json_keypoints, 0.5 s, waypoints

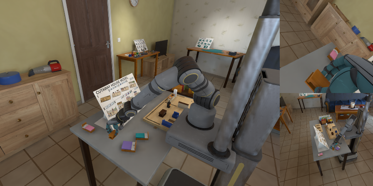R 443 298 68, 0 0 -100, 99 17 0, 23, tips 13 22 104, 20 57 105, 5 56 105. Base. Camera -20 712 637, 50 -73 -46, -82 -58 2
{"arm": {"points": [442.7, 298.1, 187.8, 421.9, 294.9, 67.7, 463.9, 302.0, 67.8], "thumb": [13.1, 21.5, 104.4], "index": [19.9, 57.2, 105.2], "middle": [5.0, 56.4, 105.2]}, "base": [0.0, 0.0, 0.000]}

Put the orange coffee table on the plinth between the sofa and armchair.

{"arm": {"points": [441.8, 298.3, 220.4, 428.0, 296.2, 100.4, 455.9, 301.0, 100.4], "thumb": [14.5, 40.2, 98.5], "index": [18.9, 48.9, 102.7], "middle": [4.6, 45.2, 101.2]}, "base": [0.2, 0.2, 0.000]}
